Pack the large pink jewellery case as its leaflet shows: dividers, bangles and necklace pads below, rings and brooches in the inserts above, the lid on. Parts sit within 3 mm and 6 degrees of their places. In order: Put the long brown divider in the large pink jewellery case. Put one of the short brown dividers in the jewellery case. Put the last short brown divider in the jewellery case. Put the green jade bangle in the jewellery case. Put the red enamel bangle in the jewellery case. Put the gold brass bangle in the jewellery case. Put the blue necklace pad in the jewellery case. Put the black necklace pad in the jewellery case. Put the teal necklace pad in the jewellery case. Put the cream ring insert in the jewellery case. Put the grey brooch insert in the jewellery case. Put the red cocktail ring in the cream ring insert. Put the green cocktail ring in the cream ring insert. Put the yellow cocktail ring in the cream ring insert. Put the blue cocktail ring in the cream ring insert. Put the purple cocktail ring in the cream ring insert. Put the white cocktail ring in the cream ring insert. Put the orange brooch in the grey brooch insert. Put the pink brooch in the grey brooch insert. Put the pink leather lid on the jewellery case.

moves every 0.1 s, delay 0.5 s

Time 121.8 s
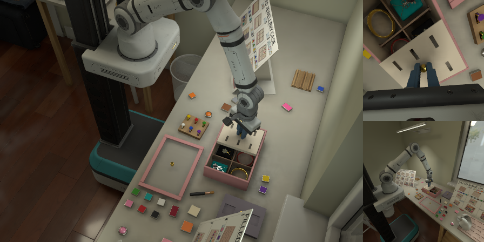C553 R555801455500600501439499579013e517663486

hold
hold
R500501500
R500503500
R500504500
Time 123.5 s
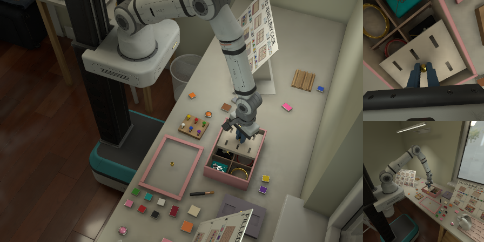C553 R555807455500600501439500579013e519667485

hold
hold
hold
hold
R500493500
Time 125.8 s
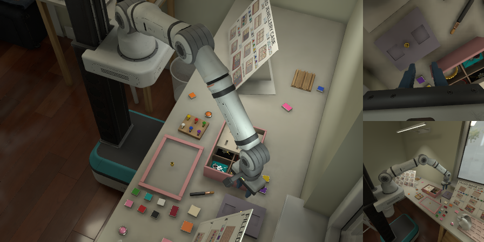C553 R550798390499600501440499580034e506696457

hold
hold
R500505501
R500512502
R500521503
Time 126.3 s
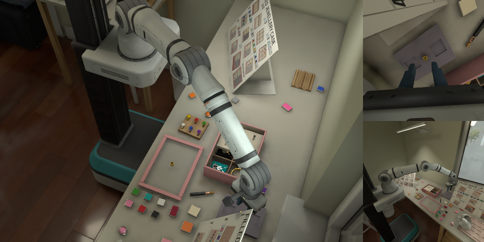C553 R550799381500600501440499580034e505703454

R500526503
R500527502
R500524501
R500517501
R500511501
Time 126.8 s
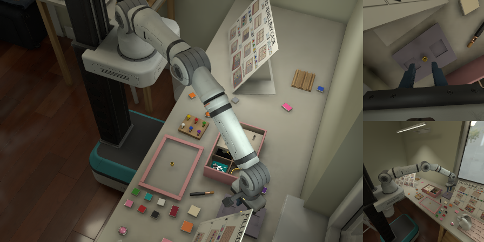C553 R550804382500600500440499580034e506706454

R500505500499500499500
hold
hold
R499500500500500500466
hold
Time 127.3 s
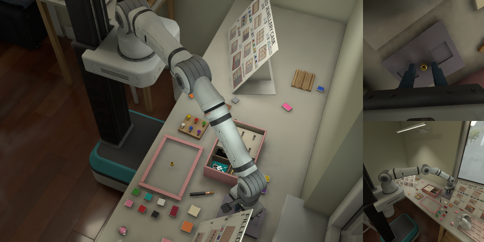C553 R550815383500600500440499580034e506714453

hold
hold
hold
hold
hold
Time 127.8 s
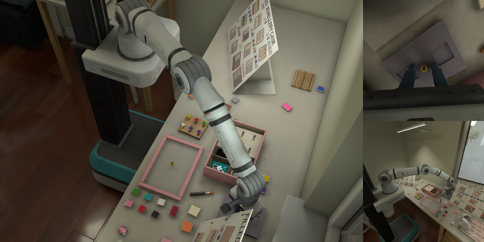C553 R550815382500600500440500580024e506713453

hold
R500491500
R500480500
R500464500
R500453502
R499454507
R497465517
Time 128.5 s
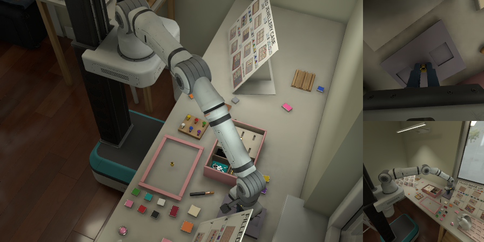C553 R549814383500600500440500580013e506712453

R495480535
R493492552
R492501562
R491505563501499501500
R491508561
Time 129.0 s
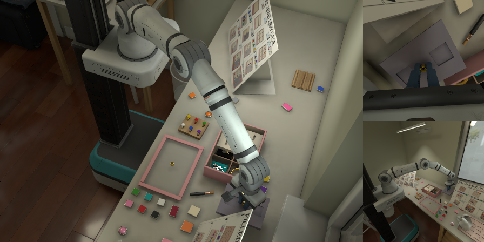C553 R549793387500600499440501580013e505693457

R492508555501499500500
R494506541
R496503526
R498502512
R499500504
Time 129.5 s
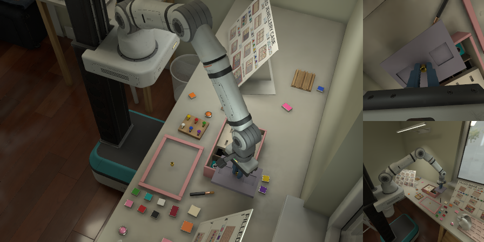C553 R546794416500600500439500580013e506670470

hold
hold
hold
R500505500
R500511500500501500500
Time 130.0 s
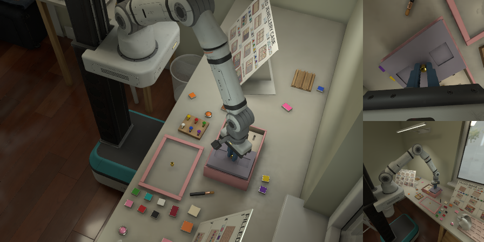C553 R544796429500600500439500579013e506665475

R500514498
R499513497
R499510497
hold
hold
hold
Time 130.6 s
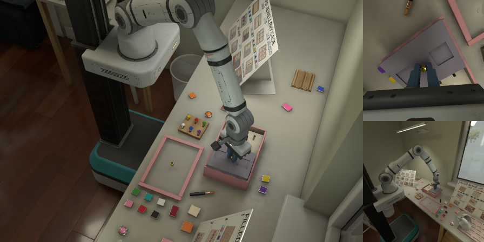C553 R544799429500600499440501580013e507667473

hold
R499502497
R499498497
R499492497
R499486497
R500486500
R500489501
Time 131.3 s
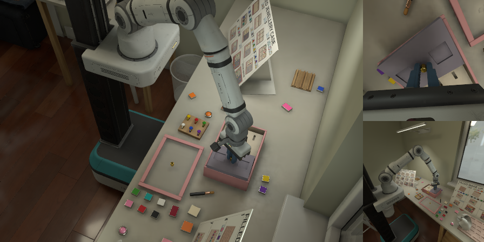C553 R544800429501600499440501580013e507667473

R500494500
hold
hold
hold
hold
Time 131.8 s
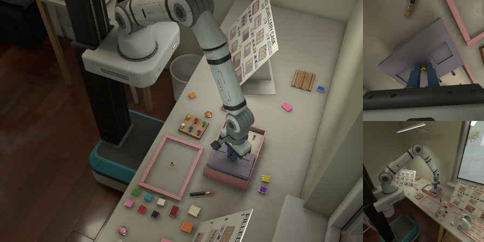C553 R544795428500600500440500580013e506664475

R500499501501500499500
R500500501503500498500
R500500501507501497500
R501500502509502495500
R501500502509502495500
R500501502507501496500
R500508501
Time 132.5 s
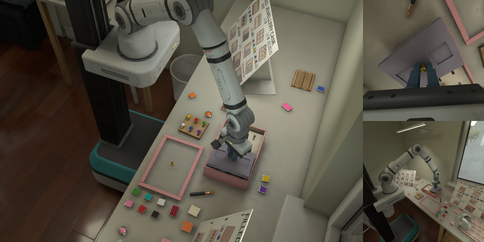C553 R544795428501600501440500580013e505664474

R500516500501500499500
R500517499
R498514498
R498514498
hold
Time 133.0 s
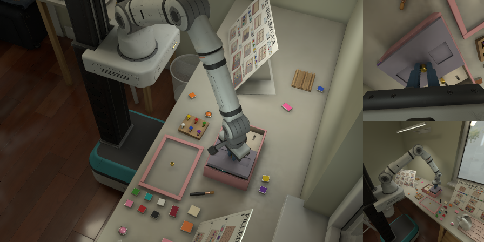C553 R544796429509599515441493581013e503667470

hold
hold
hold
R498506497
R498502497
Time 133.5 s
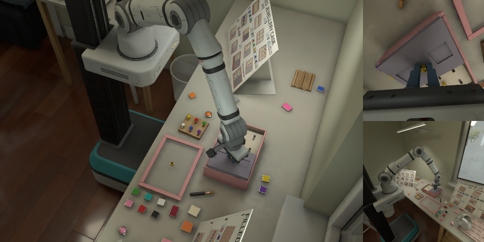C553 R544799429510599512441497581013e504669469

R499496498
R499491498
R499489499
R500488500
hold
